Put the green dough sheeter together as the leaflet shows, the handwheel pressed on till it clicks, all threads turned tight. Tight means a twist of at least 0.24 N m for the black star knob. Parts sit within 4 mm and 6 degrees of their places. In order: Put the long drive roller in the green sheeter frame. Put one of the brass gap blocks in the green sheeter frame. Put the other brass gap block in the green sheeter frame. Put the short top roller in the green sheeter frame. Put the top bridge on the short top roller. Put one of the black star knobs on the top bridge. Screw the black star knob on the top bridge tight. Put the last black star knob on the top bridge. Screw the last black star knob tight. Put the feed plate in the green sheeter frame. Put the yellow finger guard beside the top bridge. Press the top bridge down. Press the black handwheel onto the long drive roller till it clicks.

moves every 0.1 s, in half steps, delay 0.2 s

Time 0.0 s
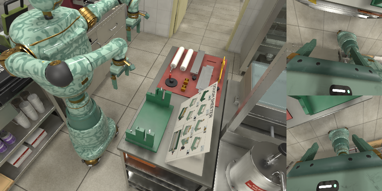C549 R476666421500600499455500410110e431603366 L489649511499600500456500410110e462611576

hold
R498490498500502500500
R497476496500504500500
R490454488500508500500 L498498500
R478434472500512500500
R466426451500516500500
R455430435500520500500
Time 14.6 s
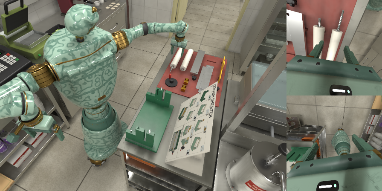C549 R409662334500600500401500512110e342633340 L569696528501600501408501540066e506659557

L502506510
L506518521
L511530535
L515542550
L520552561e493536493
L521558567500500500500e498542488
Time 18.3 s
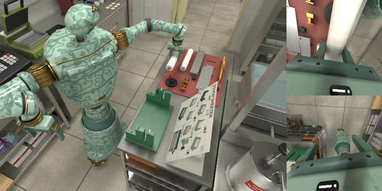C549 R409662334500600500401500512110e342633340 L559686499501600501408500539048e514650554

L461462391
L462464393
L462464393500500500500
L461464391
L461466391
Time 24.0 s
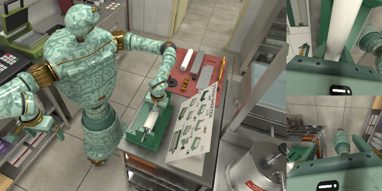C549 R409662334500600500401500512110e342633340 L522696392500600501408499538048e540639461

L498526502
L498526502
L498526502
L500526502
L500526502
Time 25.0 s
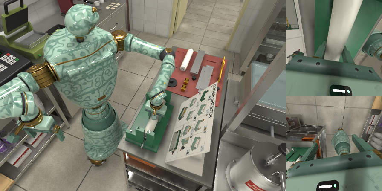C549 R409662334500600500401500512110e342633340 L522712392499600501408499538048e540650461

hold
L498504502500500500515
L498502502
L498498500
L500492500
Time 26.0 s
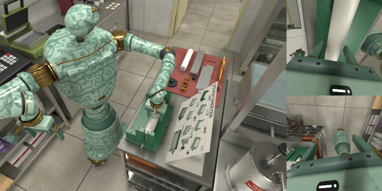C549 R409662334500600500401500512110e342633340 L522708392500600501408499538063e540648461

L522406532
L538418552
L549434566
L559450576500502500500
L562464584
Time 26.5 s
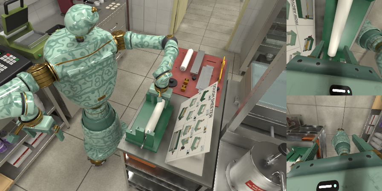C549 R409662334500600500401500512110e342633340 L528684400500600500408500538063e542634469

L565476586
L567482587
L567492587
L568500591
L568508589
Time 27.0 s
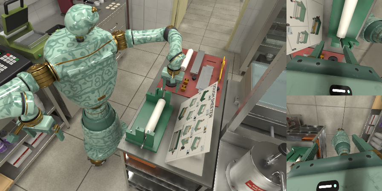C549 R409662334500600500401500512110e342633340 L545677421500600499408500539063e545631491

L568514589
L565520586
L562528584
L560540580500502500500
L557550575
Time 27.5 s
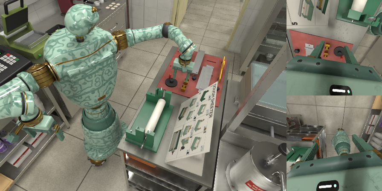C549 R409662334500600500401500512110e342633340 L562680444500600500408500539063e543636511

L551564564
L540572550502500498500
L524570532
L511560516
L503542506
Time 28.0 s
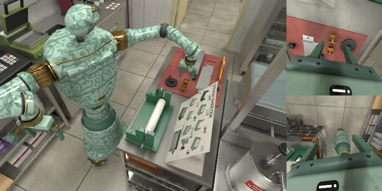C549 R409662334500600500401500512110e342633340 L575696461499600500408500540063e539643523

L500526502
L500516500
L500510500
hold
hold
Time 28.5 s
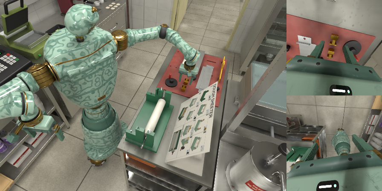C549 R409662334500600500401500512110e342633340 L576705462500600500408500540063e539646524

hold
L497506496500500500486
L495514493
L493530487
L493542483
L493550485
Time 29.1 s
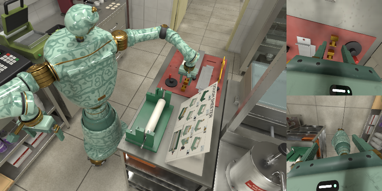C549 R409662334500600500401500512110e342633340 L576707461500600500408500540049e539646523

L494550491
L497538496
L498524498
L500510500
hold
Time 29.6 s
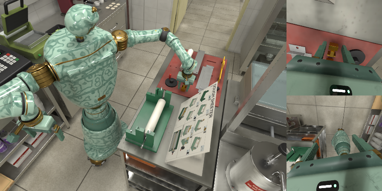C549 R409662334500600500401500512110e342633340 L574718458500600500408500540049e540650520

hold
L498498500500500500460
L498498500500500500460
L500498500500500500460
hold
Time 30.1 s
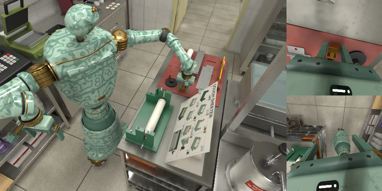C549 R409662334500600500401500512110e342633340 L574720458500600500408500540040e540650520

hold
L500484500
L498466500
L495438493498500500500
L487414484
L475406466498500500500
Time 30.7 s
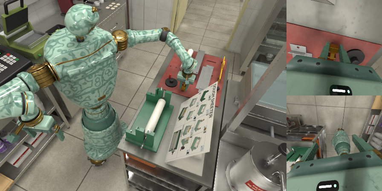C549 R409662334500600500401500512110e342633340 L574715458500600500408500540030e540649520

L466412449496500503500
L460418436496500503500
L455426431496500503500
L449432424494500503500e515472450
L446438420494500503500e514468444
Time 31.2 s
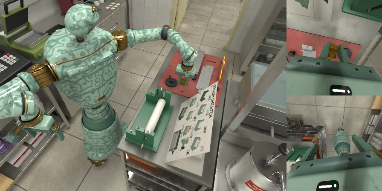C549 R409662334500600500401500512110e342633340 L567693446499600497408500540030e542644517

L444442419494500503500
L444446419494500503500
L444450419494500503500
L444452417494500501500
L443454415494500501500
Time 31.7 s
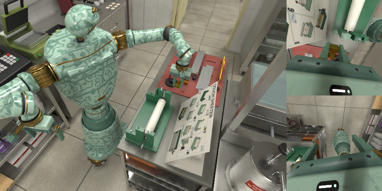C549 R409662334500600500401500512110e342634340 L553678425496600492408499539030e545636502

L441458413493500503500
L441462413493500503500
L441464415494500501500
L441466413494498501500
L441470413493498503500
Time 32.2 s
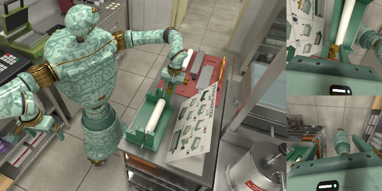C549 R409662334500600500401500512110e342634340 L538668403494599488408499539030e544629482

L441474411493500503500
L441478411494500501500
L441486411494500501500
L438492410494500501500
L438504410494500501500
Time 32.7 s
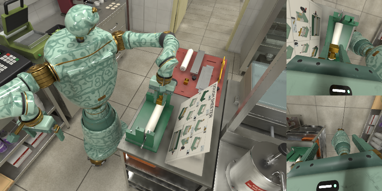C549 R409662334500600500401500512110e342634340 L523661379492598483408499538030e537624460

L443516413494500501500
L452538428494500501500
L465556445494500501500
L480562469
L494558489
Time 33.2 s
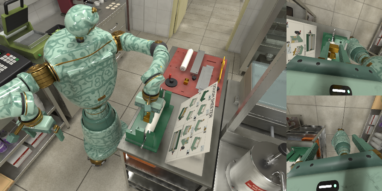C549 R409662334500600500401500512110e342634340 L509665359491598480408499539030e525626440

L500544500
L503528504
L500514502
L500508502
hold
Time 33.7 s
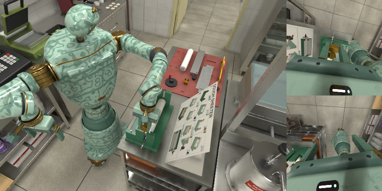C549 R409662334500600500401500512110e342634340 L506678354490597478408499539030e524634437

hold
L500498502
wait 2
L502508502500498500500
L504516499
L502520500500498500500
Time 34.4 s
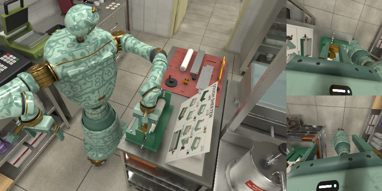C549 R409662334500600500401500512110e342634340 L506679354490597478408499538030e525635437

L500516500
L497510496
L497504493502500498500
L495504493511500494500
L497508496522500490500
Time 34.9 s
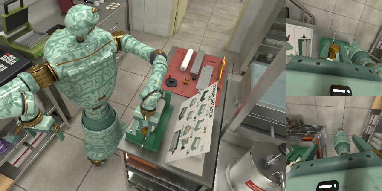C549 R409662334500600500401500512110e342634340 L507684353490597478407499537030e525637437

L497514496528500489500
L498516498526500489500
L498514500517500491500
L498510500507500495500
hold
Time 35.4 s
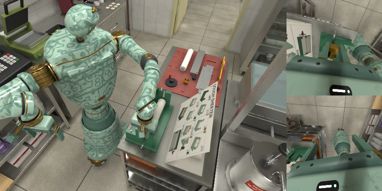C549 R409662334500600500401500512110e342634340 L506688352498600498407499537030e512636426

hold
L500498502
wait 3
L498508500
L498518500498500502500
L498526500496500503500
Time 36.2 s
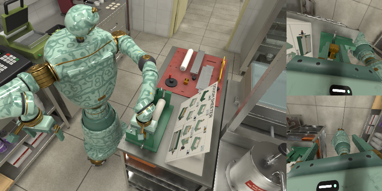C549 R409662334500600500401500512110e342634340 L506689352500600500407500537030e510637425

L500528500
L500532500
L500532500
L498526500
L498522498
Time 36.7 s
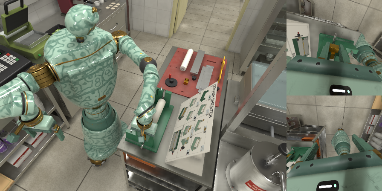C549 R409662334500600500401500512110e342634340 L506696352498600498407499537030e511641425

L498516498
L498512498
hold
hold
hold
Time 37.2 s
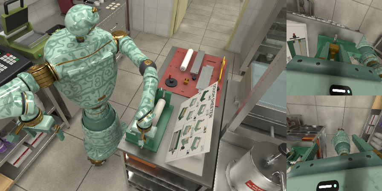C549 R409662334500600500401500512110e342634340 L506702352499600498407499537030e511644425

L498500500498500500518
L498498500
L500496500
L500492502
L500480502
L500464502e500474502
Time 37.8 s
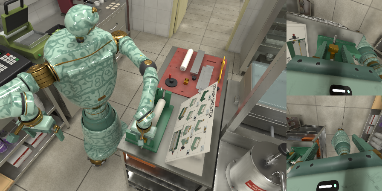C549 R409662334500600500401500512110e342634340 L506702352499600498407500537048e511644425

L502436502e498458502
L509412504
L525404514
L548406526
L566424538
